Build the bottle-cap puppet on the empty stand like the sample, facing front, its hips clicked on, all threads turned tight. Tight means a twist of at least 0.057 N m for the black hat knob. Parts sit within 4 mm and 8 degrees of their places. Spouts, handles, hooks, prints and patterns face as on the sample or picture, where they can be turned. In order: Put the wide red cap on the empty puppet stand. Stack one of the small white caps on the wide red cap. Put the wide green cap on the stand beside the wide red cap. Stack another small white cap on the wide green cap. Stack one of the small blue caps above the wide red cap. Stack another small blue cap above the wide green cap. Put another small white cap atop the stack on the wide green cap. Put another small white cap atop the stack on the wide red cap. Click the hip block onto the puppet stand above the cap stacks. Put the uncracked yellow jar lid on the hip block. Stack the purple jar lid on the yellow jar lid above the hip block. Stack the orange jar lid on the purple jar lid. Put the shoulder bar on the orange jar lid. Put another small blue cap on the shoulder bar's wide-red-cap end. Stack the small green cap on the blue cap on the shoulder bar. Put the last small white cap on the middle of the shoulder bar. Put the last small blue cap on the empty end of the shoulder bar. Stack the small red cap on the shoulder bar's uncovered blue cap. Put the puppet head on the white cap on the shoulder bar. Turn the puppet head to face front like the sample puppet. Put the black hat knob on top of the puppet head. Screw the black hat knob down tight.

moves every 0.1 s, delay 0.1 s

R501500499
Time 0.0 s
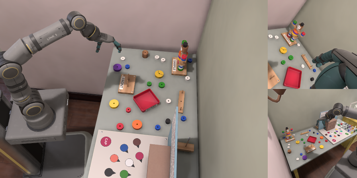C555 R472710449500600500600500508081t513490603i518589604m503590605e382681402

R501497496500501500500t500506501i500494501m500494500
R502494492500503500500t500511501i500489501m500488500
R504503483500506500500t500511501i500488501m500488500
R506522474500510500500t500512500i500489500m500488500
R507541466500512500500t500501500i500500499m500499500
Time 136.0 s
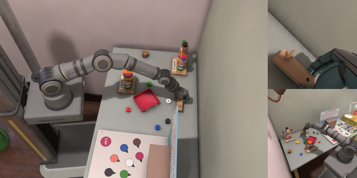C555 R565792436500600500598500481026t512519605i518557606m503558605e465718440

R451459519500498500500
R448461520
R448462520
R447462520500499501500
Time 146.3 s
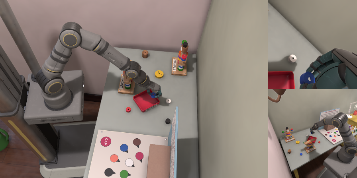C555 R525772433500600500598499480022t513521605i518556605m503556606e437680442

R475469552500481500500
R472469551500481501500
R470470550500481501500
R468470549501482501500
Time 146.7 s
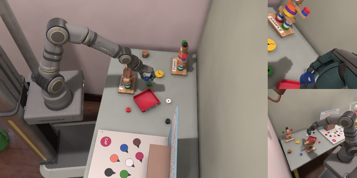C555 R516761451501600500600499502022t513521605i518556605m503556606e425674441

R465470547501482500500
R463470545500482500500
R461472542500482501500
R462476539500483501500
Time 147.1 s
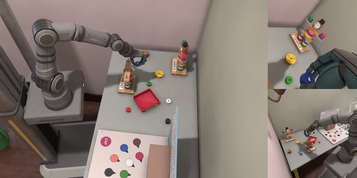C555 R504751468501600500597499524022t513521605i518556605m503556606e415670434

R469488531500487501500
R478500521500491500500
R489505511
hold
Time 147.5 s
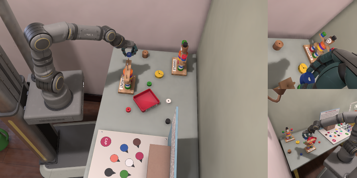C555 R494747478500600500592500538022t513521605i518556605m503556606e411668427

R499501501501499501500
hold
R501500499
hold
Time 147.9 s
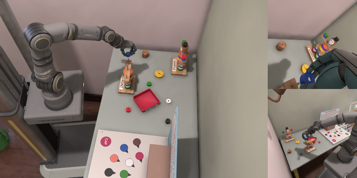C555 R493748479500600500592500540022t513521605i518556605m503556606e410668427

hold
R501509499500500499500
R502517499
R502524499
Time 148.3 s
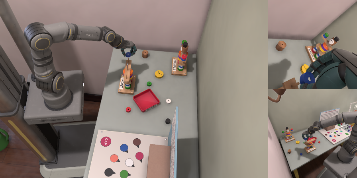C555 R493749479500600500592500540022t513521605i518556605m503556606e411668427

R502523499
R501520499
R501517499
R501516499
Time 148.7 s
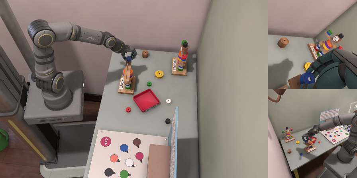C555 R494757479501600500592499540022t513521605i518556605m503556606e412669432

R502515499t500505499i500496499
R502511499t500502500i500499500m500499500
Rt500499500i500501500m500501500
Rt500499500i500502500m500502500
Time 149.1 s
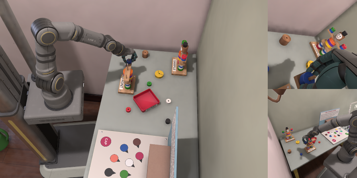C555 R494762479500600500592499540023t512520605i518556605m503556606e414670435

R500500499t500498500i500502500m500502500
Rt500498500i500503500m500503500
Rt500495500i500505500m500506500
Ri500505500
hold
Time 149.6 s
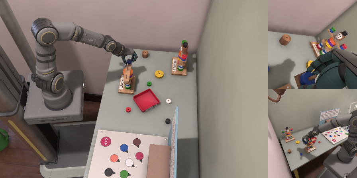C555 R494762479501600501592499540029t512518605i518560605m503560606e414670436

hold
hold
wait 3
R501489499
R503479498500498500500i500501500m501501500
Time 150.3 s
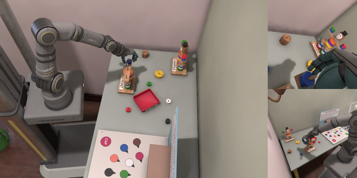C555 R494762479501600500592499540036t512515605i518563605m503564606e414670436

R510470495500492500500t500499500i500502500
R516470491500486500500
R523478488500480500500
R525487488500477500500
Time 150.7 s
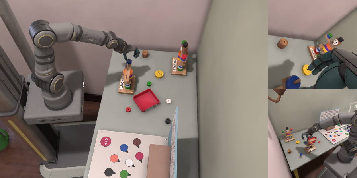C555 R497753477500600500587500549038t512514605i518565605m504564606e413669432

R527495488500476500500
R528498488501476500500
R528499488501475500500e530511514
R528500488500475499500
